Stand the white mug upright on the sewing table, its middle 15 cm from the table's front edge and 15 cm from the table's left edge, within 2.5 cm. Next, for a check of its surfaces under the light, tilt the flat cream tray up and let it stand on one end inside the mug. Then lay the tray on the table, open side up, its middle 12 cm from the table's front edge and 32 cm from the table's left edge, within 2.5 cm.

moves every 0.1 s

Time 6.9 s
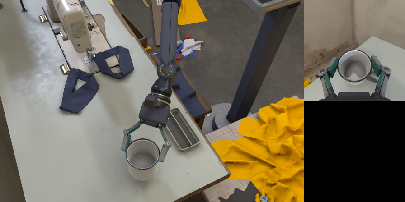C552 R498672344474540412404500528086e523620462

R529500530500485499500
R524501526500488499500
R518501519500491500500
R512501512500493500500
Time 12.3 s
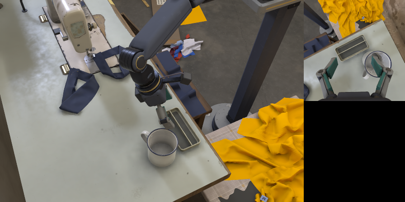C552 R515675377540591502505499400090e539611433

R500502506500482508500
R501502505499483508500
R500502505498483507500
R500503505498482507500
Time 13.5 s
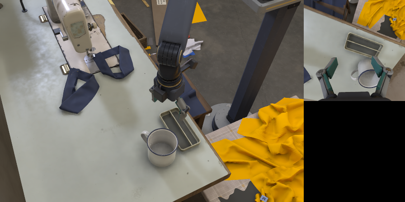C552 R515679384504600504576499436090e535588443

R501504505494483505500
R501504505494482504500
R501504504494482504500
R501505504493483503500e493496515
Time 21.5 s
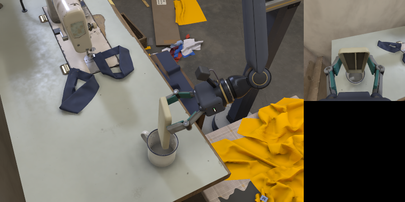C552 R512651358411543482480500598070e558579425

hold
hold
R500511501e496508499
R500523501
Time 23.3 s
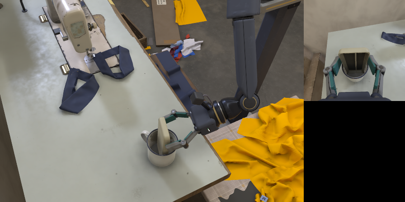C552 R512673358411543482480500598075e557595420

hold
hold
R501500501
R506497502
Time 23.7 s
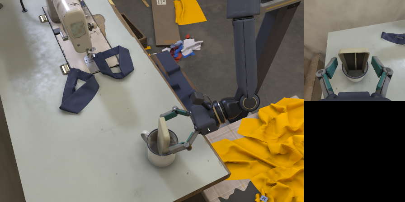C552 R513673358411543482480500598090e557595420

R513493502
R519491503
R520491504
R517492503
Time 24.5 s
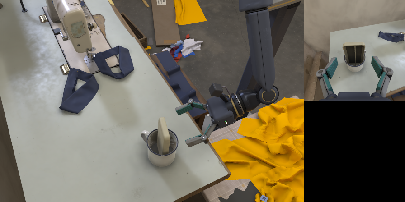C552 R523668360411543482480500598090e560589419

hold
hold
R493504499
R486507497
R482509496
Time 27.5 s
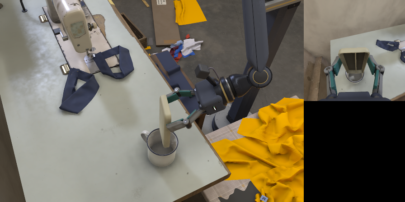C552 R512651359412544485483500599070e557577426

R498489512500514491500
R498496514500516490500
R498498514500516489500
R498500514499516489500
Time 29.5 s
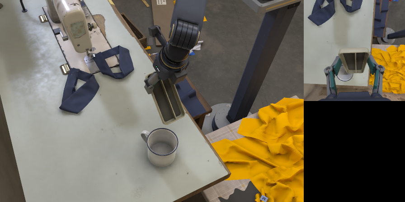C552 R509656388486596525588500548070e538581443

R499513512490516496500
R498514512490516496500
R498514512490515496500e486501526
R498515511489515497500
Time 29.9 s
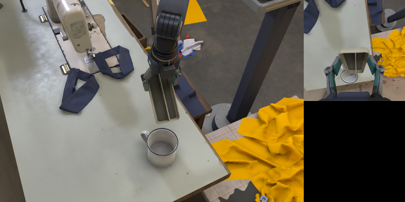C552 R508662393497599512597500525070e532580453

R498516511489516498500
R498517512490516499500
R498517512490516499500
R497518512489516500500
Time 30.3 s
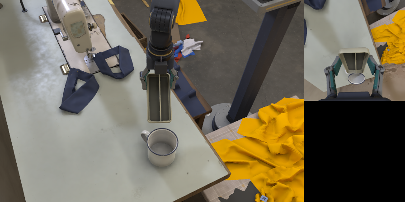C552 R507669398500600496600500500070e528579464

R497519512489516501500
R498520512489515501500
R497521512489515502500
R497522512490516503500e499497509
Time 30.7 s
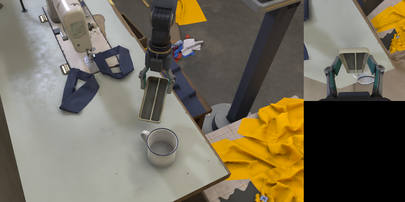C552 R506679403495598480597500476070e526578472

R497523511490516504500
R496524511491516505500
R499524510492514504500
R503522508494510501500
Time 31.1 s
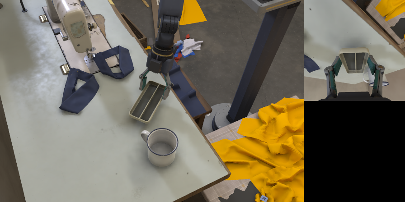C552 R505690408483593469589501454070e530574464

R501515504496507501500e533494435
R497511501497506502500e532502440
R494511500497506504500e522510459
R497514501498505503500e512514473
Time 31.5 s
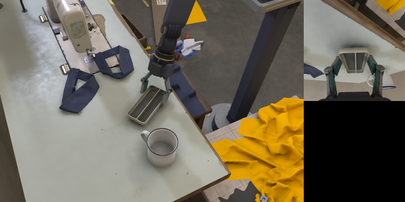C552 R505696409478591465584499446070e542575442

R499510501e506510485
R500504500
hold
hold
hold
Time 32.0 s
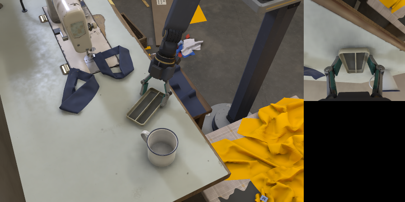C552 R504699409476591465583500444070e543577438

R500501500499500500526
hold
hold
hold
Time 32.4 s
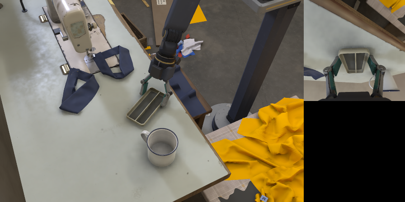C552 R504699409477590464583500445076e543578438

hold
hold
hold
hold
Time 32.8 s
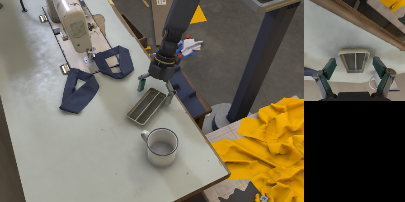C552 R504699409476590464583500444096e543578438

R500497501
R502489503
R504480505
R505472508
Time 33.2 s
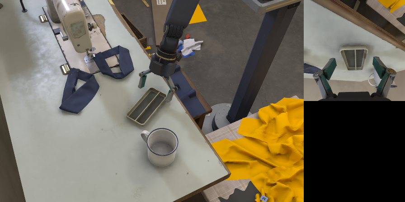C552 R505694411476590464583500444096e544573440

R506468509
R506470508
R505475507
R503482505
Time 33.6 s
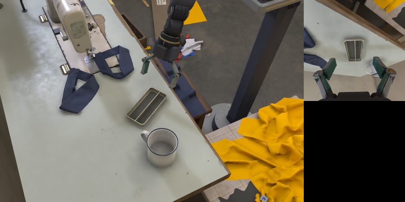C552 R508681414476590464583500444096e547561449

R502488504
hold
hold
hold
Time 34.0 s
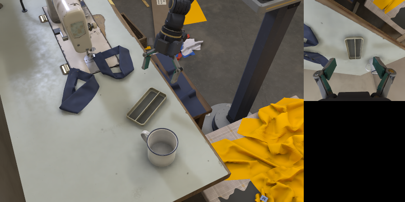C552 R508678415476590464583500444096e548558452

hold
hold
hold
hold
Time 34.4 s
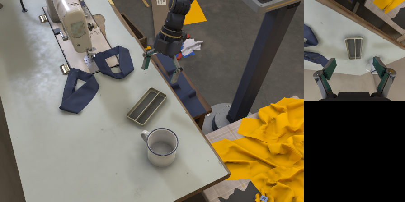C552 R508678415476590464583500444096e548558452

hold
hold
hold
hold
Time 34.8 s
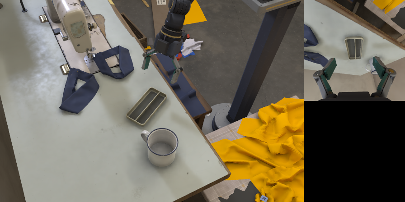C552 R508678415476590464583500444096e548558452

done
